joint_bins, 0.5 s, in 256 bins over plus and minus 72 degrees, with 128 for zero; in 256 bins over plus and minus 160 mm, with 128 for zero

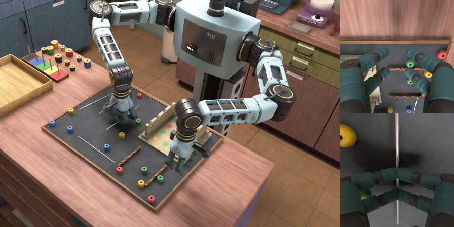R joints 97 33 -109 98 -86 74 -25, 470 -108 14, 0 0 -100, 0 -100 0, 0, tips 18 -5 108, 19 6 108, -19 6 108, -19 -5 108. L joints 89 41 -84 78 -92 96 37, 558 235 101, 0 0 -100, 100 0 0, 26, tips 19 21 131, 19 -21 131, -19 -21 131, -19 21 131. Torso joints 685. Base. Camera 1174 576 949, -62 -41 -67, -61 79 8

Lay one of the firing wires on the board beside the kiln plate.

130 128 129 129 129 130 128 0 128 128 127 128 128 128 128 128 128 128 128 128 128 128 128 128 128 128 128 59 128 128 128 128 128 128 128 128 128 128 128 128 128 128 128 128
